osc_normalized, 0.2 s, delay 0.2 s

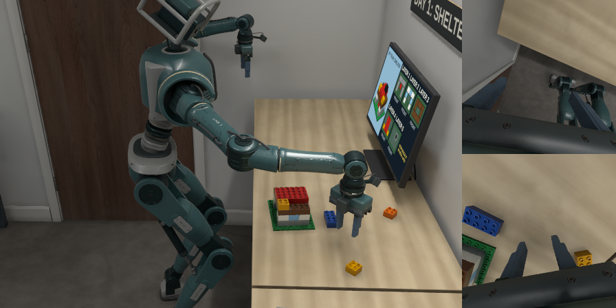R 475 -589 56, 0 0 -100, 57 -82 0, 43. L 332 398 202, 1 0 -100, 0 -100 0, 110. Base. Camera 3 -1720 934, 11 87 -47, 99 -13 -1

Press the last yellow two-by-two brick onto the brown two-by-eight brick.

[0.001, 0.000, -0.002, 0.000, 0.000, 0.000, 0.21, 0.000, 0.000, 0.000, 0.000, 0.000, 0.000, -1.00, -0.023, -0.123, 0.000]
